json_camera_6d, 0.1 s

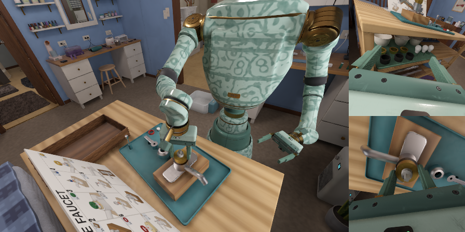R 21 135 547, 8 80 60, -97 -6 22, 48. L 437 157 712, -93 32 -17, -34 -60 73, 110. Base. Camera 567, -8 -79 -61
{"right": {"position": [0.021, 0.135, 0.547], "rotation": [-0.211, 0.601, -0.771, -0.974, -0.064, 0.216], "gripper": 0.048}, "left": {"position": [0.437, 0.157, 0.712], "rotation": [-0.129, -0.735, -0.666, -0.342, -0.597, 0.726], "gripper": 0.110}, "base": [0.000, 0.000, 0.000]}

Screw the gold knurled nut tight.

{"right": {"position": [0.021, 0.135, 0.548], "rotation": [-0.644, 0.504, -0.575, -0.760, -0.336, 0.557], "gripper": 0.046}, "left": {"position": [0.437, 0.156, 0.712], "rotation": [-0.129, -0.735, -0.665, -0.342, -0.597, 0.726], "gripper": 0.110}, "base": [0.000, 0.000, 0.000]}
